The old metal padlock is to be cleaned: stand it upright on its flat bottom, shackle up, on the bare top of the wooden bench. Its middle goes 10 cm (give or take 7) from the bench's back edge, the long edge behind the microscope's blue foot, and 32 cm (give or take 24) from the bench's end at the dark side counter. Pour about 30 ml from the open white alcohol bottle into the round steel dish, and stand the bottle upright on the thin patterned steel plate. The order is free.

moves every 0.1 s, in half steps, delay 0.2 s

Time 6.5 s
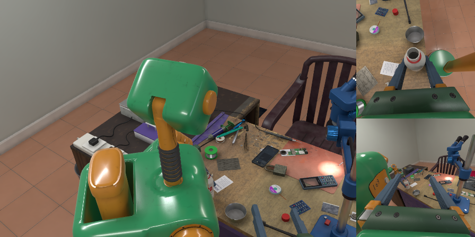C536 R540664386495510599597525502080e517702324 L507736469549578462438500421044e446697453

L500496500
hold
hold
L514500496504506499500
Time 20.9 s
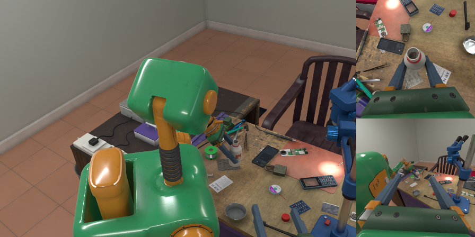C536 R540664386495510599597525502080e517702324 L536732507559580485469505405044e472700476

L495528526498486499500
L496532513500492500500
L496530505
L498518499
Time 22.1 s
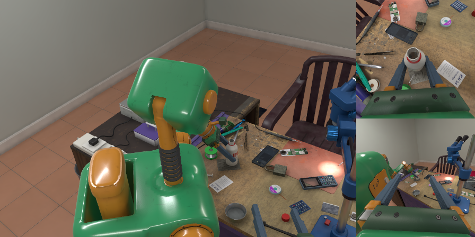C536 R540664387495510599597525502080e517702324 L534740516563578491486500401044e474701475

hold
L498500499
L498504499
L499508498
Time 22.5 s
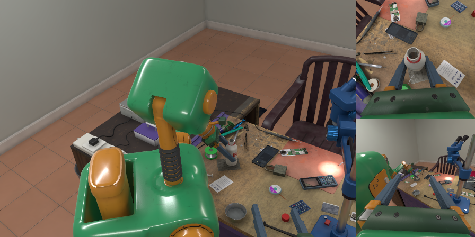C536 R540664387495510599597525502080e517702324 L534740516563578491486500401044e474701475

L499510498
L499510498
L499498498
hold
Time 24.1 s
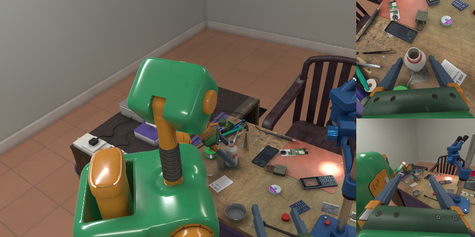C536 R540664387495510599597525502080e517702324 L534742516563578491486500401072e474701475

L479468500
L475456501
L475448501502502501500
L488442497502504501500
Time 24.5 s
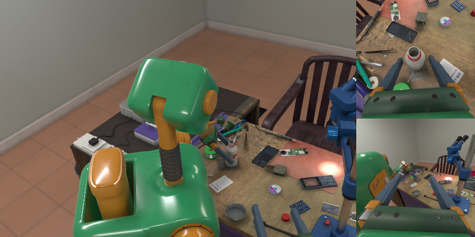C536 R540664387495510599597525502080e517702324 L531738516563578491486500401072e472700475

L507438491502508501500
L532440484504510501500
L554448478506512502500
L575464471506516500500e541486524
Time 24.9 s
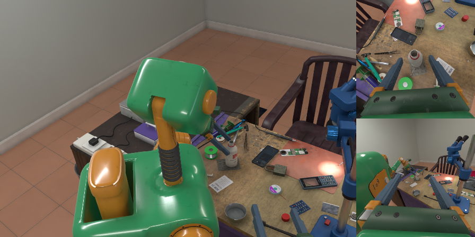C536 R540664387495510599597525502080e517702324 L529726516562578491483502401072e470697478

L586482468506518500492e548488520
L587506467506518500500e548492514
L584526468506516500500
L575542470506514500500
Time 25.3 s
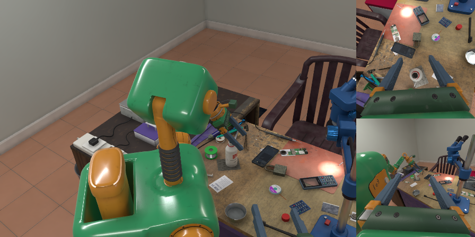C536 R540664387495510599597525502080e517702324 L544719511559580488473506404069e477693483

L563552475505512497500
L552552479505510497500
L540544482504508499500
L522526490
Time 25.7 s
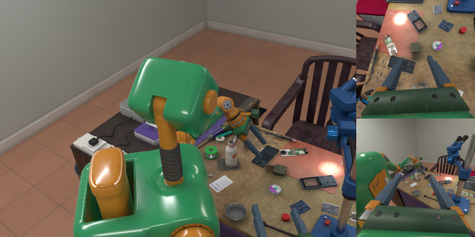C536 R540664387495510599597525502080e517702324 L560727505556581486463509407064e487693484

L505510495501502498500
hold
hold
L512514495
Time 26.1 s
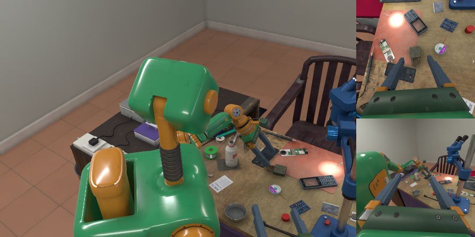C536 R540664386495510599597525502080e517702324 L565733504556582485460511409064e491694483

L525532493501500498500
L534544491
L538548490501500498500
L534544489
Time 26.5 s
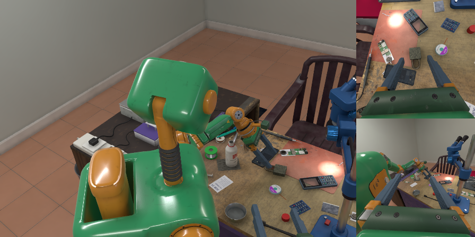C536 R540664386495510599597525502080e517702324 L568737503556581485459511409064e493695482

L527538491501498498500
L519526493
L512516495501500498500
L505506497
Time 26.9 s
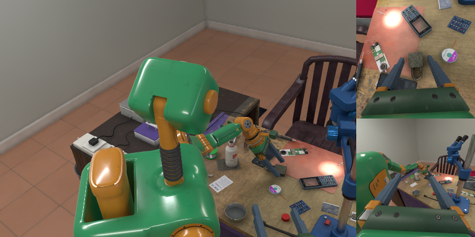C536 R540664386495510599597525502080e517702324 L575747501557581485460511409064e501696479

hold
hold
L500500500502500501460
L500500500502500501460
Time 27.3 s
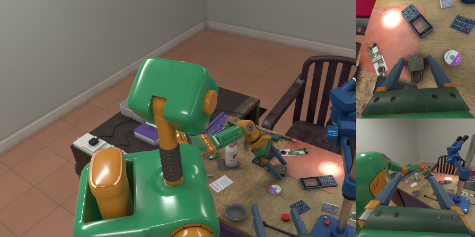C536 R540664386495510599597525502080e517702324 L577749501558580484460511409064e503695478

L498500499500500500460
L499500498500500500460
L497496497500500500490
L492480498501500498490
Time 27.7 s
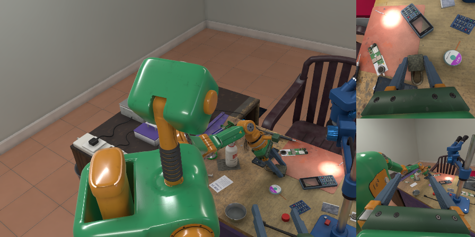C536 R540664386495510599597525502080e517702324 L577749501557581485460511409042e503695478

L490462499501500498490
L486452498e484500506
L487452496
L490470497
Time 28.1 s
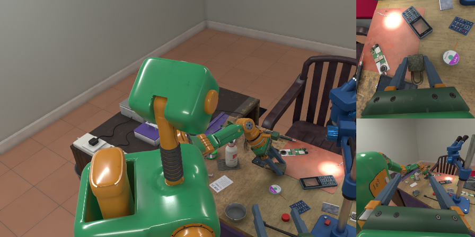C536 R540664387495510599597525502080e517702324 L576745501557580485460512409042e500696479

hold
hold
hold
L496496493495492503500
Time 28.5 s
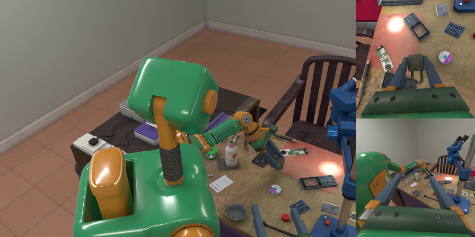C536 R540664386495510599597525502080e517702324 L574739501558580485460512409042e498695480

L493492488488486507500
L492490485483484510500
L490490485480480511500
L488490482478476512500
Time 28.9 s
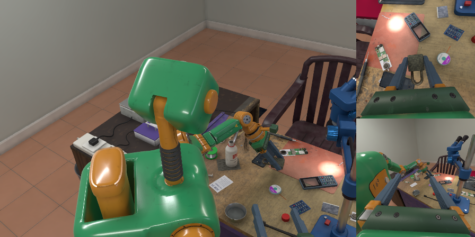C536 R540664387495510599597525502080e517702324 L574738500556581484464507407042e498695480

L489488480478476512500
L488488478478476512500
L488488478476474512500
L487490480475474514500
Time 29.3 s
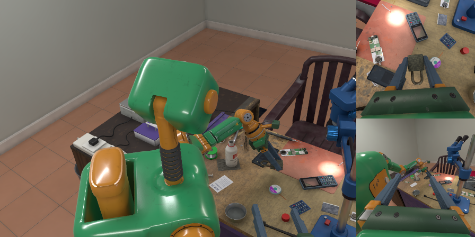C536 R540664387495510599597525502080e517702324 L572737496552583480481489402042e498695480

L489492480477476514500
L489492480478476512500
L490492478476474512500e507508491
L488492478475474514500
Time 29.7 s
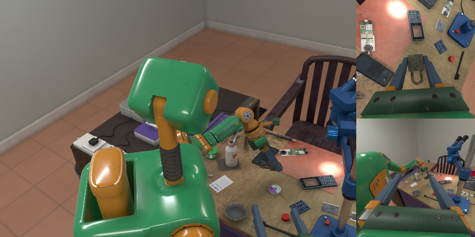C536 R540664387495510599597525502080e517702324 L570735492549584475501471404042e499696479

L488492478475476514500
L489492480478476512500
L489494480477474514500
L489494480475474514500
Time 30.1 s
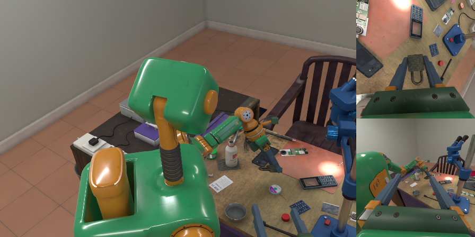C536 R540664386495510599597525502080e517702323 L568734488546583469523455414042e499697478

L489494480476476512500
L490496478478476512500
L490496478477474514500
L489496480475476514500e494504498
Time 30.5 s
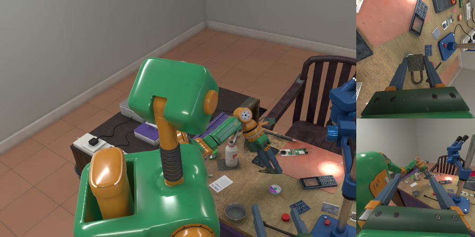C536 R540664387495510599597525502080e517702323 L566733484545581463543444429042e499698477

L489496480475476514500e490504499
L489498480475474514500e485502502
L490498478476474512500e484504499
L489498480478476512500
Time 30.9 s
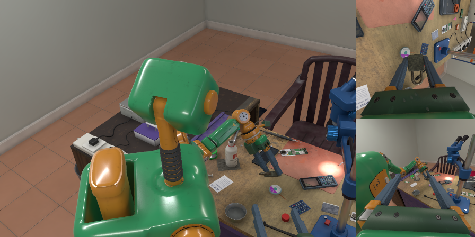C536 R540664386495510599597525502080e517702323 L564732480545579457561438450042e498700476

L489498480477476514500
L490500478475476514500
L491500481476476512500
L491500481475474514500e483508495
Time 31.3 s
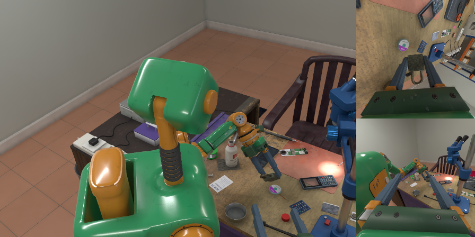C536 R540664386495510599597525502080e517702324 L563732476546575453574438474042e495702475

L489500480477474514500e480506496
L489502480477476514500
L491502481476476512500
L491502481476476512500
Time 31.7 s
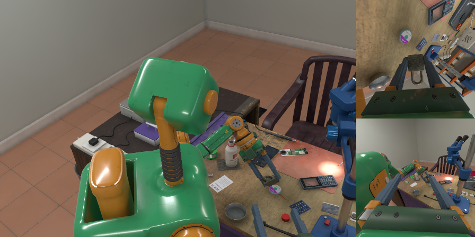C536 R540664386495510599597525502080e517702323 L561733472549571449582443501042e491704473

L491502481475476514500
L490504483475474514500
L490504483478474512500
L491504481478476512500
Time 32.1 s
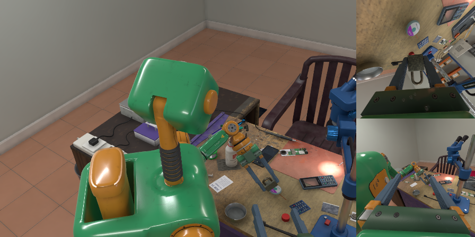C536 R540664386495510599597525502080e517702324 L559734468553565446585454526042e488706469

L491506481475476514500
L492506483475476514500
L492508483477476514500
L492508483478476512500e491514466
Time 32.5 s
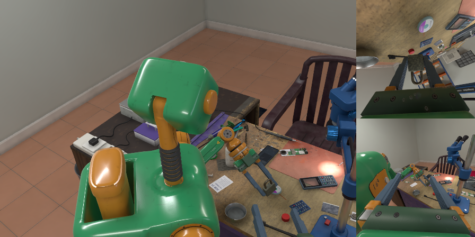C536 R540664386495510599597525502080e517702324 L558735464557561445581468549042e485709464

L490510483476474512500
L490512483478476512500
L492516485480480511500
L495522490485486508500
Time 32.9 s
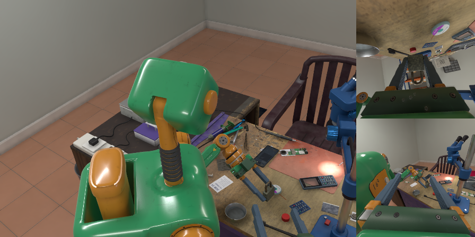C536 R540664386495510599597525502080e517702323 L557737460562557446572486568042e483712457

L496528493490490505500
L497530495495494503500
L497528497498496501500
L496516499
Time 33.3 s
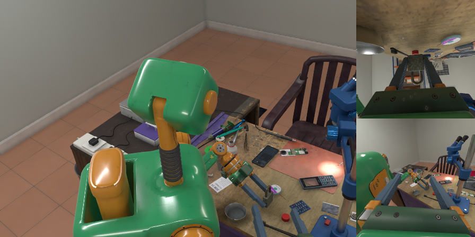C536 R540664386495510599597525502080e517702323 L556742458565555447563499577042e481713452

hold
L498500499
L498500499500500500500
hold
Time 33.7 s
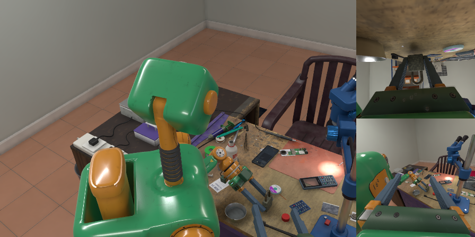C536 R540664386495510599597525502080e517702323 L555746457566554448562500578042e481713451

L498502499
L498506499
L500510500
L500510500
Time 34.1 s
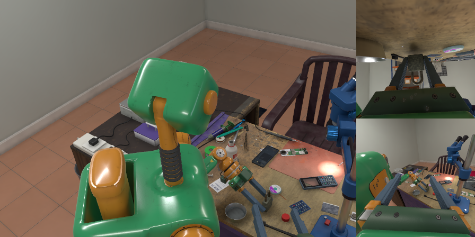C536 R540664386495510599597525502080e517702323 L555747457566555448562501578042e481713451

L498510499
L498510499
L498498499500500500500
L498498499
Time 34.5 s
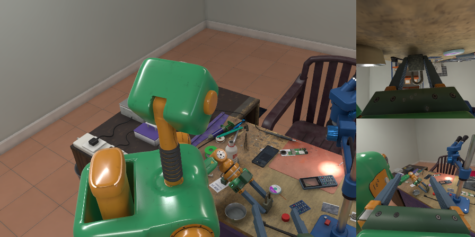C536 R540664386495510599597525502080e517702323 L556749458566554448562500578042e481713451

hold
hold
hold
hold
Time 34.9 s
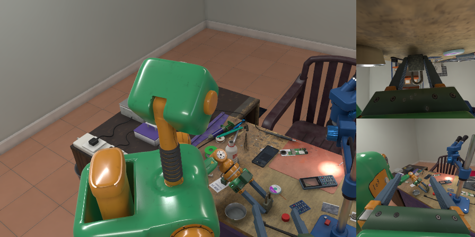C536 R541664386495510599597526502080e517702324 L556749458566554448562500578042e481713451

L498500499500500500522
L498500499
hold
hold
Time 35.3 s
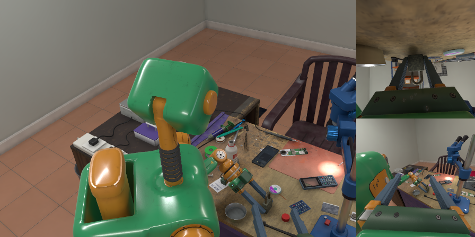C536 R540664386495510599597525502080e517702323 L555749457566554448562500578049e481713451

hold
hold
hold
hold
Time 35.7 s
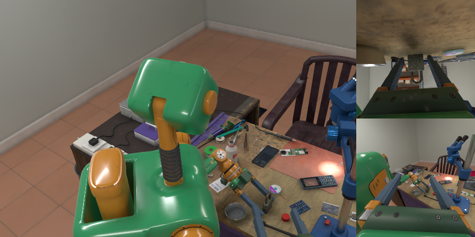C536 R540664386495510599597525502080e517702324 L555749457566554448562500578064e481713451

hold
hold
L485488510
L471472521
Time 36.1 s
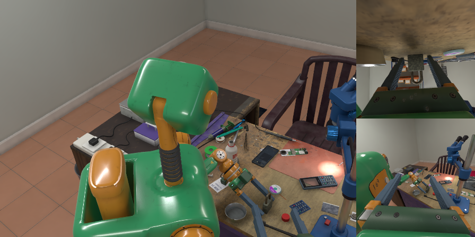C536 R540664386495510599597525502080e517702324 L555749457566554448562500578064e481713451

L462456531
L457446535
L460438532
L468430526e474484534
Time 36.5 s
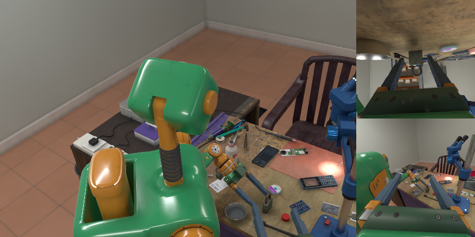C536 R540664386495510599597525502080e517702324 L550743462566555448562500579064e477712453

L476430518e472480538
L482438512e472478538
L491464504e483484524
L496486499
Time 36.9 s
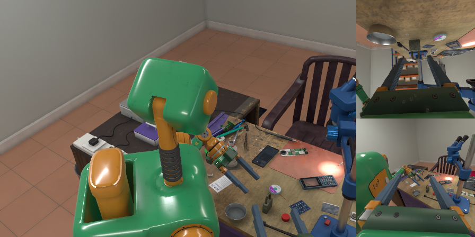C536 R540664386495510599597525502080e517702324 L543729467566555448562500579064e472709460

hold
L498500499500500500500
hold
hold
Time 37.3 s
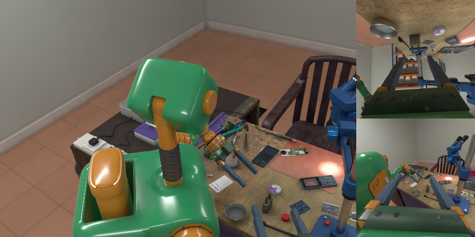C536 R540664386495510599597525502080e517702324 L542724468566554448562500578064e469707463

hold
hold
hold
hold
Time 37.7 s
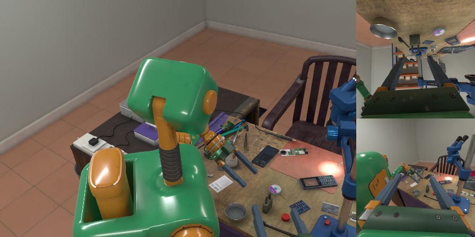C536 R540664386495510599597525502080e517702324 L542724468566555448562500578064e469707463

hold
hold
hold
hold
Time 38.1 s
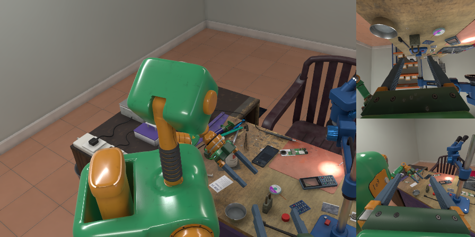C536 R540664386495510599597525502080e517702324 L542724468566555448562500578064e469707463

hold
hold
hold
hold
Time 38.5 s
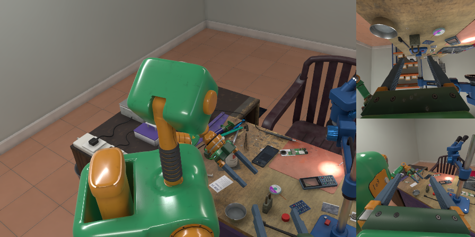C536 R540664386495510599597525502080e517702324 L542724468566555448562500578064e469707463

done
